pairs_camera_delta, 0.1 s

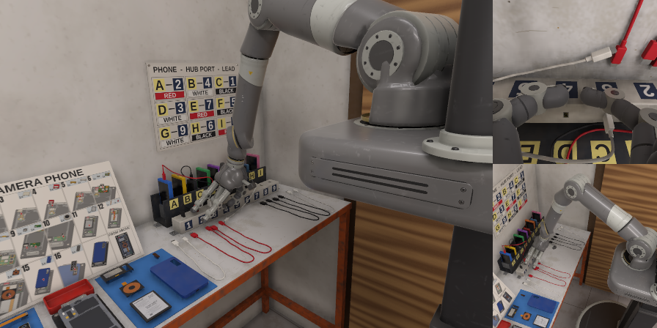R -73 156 1108, -19 88 43, -70 18 -69, 12, tips 0 -19 158, 30 125 157, 0 16 160, -30 125 157. Base. Camera 1267, -4 -96 -27

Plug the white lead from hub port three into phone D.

position x=-2 y=+7 z=+3 rotation rx=+0.2 ry=-0.1 rz=+0.0 grip=-4 thumb thumb_x=+0 thumb_y=+3 thumb_z=-2 index index_x=+0 index_y=-2 index_z=+1 middle middle_x=+0 middle_y=-6 middle_z=-3 ring ring_x=+0 ring_y=-2 ring_z=+1 | base forward=+0 left=+0 turn_left=+0.0
